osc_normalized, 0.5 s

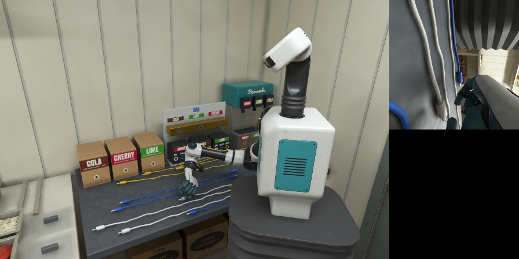R 394 -255 25, 50 53 -68, -73 68 0, 12, tips 17 28 106, 18 66 108, 6 43 74, -10 40 66, -21 39 59. Base. Camera 134 723 753, 19 -92 -35, -98 -20 0

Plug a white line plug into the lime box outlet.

[0.013, 0.034, -0.135, -0.010, -0.001, 0.092, 0.75, 0.000, 0.000, 0.000, 0.000, 0.000, 0.000, 0.000, 0.000, 0.000, 0.000, 0.000, 0.000, 0.000, 0.000, 0.000, -0.002, -0.001, -0.001]
